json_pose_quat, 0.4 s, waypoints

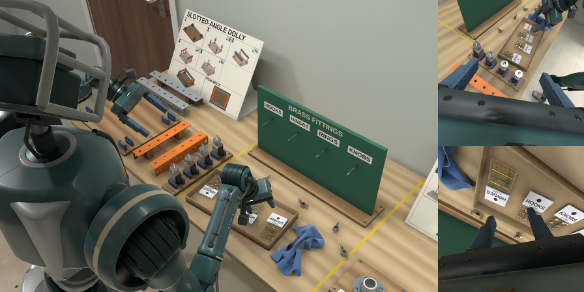R 484 -110 68, 44 1 -90, -66 68 -32, 56. L 438 262 217, 31 -76 -58, -92 -38 0, 110. Base. Camera -187 -682 1058, 52 55 -65, 69 -72 -6
{"right": {"position": [0.484, -0.110, 0.068], "rotation": [0.208, -0.388, 0.894, -0.087], "gripper": 0.056}, "left": {"position": [0.438, 0.262, 0.217], "rotation": [0.256, 0.737, -0.494, 0.382], "gripper": 0.110}, "base": [0.000, 0.000, 0.000]}

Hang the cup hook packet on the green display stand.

{"right": {"position": [0.483, -0.075, 0.064], "rotation": [0.175, -0.135, 0.975, 0.000]}}
